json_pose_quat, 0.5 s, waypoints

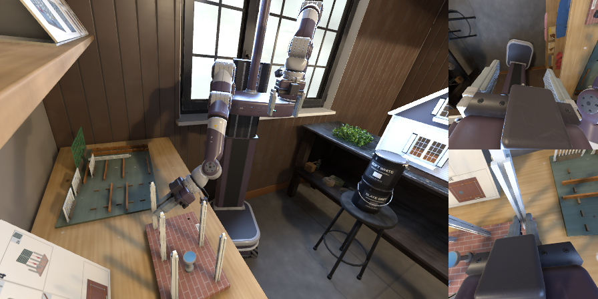R 608 -445 940, 27 -78 -57, -94 -33 0, 13. L 414 0 1244, 0 0 -100, 0 -100 0, 94. Base. Camera 1124 -351 1448, -87 17 -46, 14 98 11
{"right": {"position": [0.608, -0.445, 0.940], "rotation": [0.270, 0.723, -0.513, 0.377], "gripper": 0.013}, "left": {"position": [0.414, 0.000, 1.244], "rotation": [0.001, -1.000, 0.000, 0.001], "gripper": 0.094}, "base": [0.000, 0.000, 0.000]}

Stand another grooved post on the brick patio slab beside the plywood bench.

{"right": {"position": [0.607, -0.445, 0.928], "gripper": 0.000}, "left": {"position": [0.415, 0.001, 1.243]}}
